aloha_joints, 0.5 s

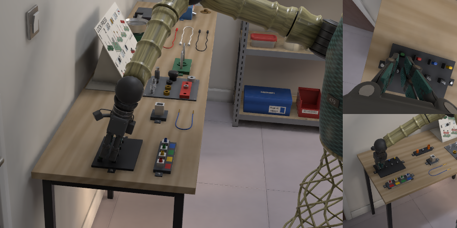R joints 111 33 48 92 91 58 -95, 864 -218 43, 23 -13 -96, -47 -88 0, 17. Torso joints 607. Base. Camera 1312 1313 962, -35 -83 -44, -93 37 5
[1.935, 0.570, 0.839, 1.608, 1.595, 1.015, -1.655, 0.15, 0.607, 0.000, 0.000, 0.000]

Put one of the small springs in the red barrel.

[1.936, 0.571, 0.838, 1.609, 1.594, 1.015, -1.654, 0.04, 0.607, 0.000, 0.000, 0.000]
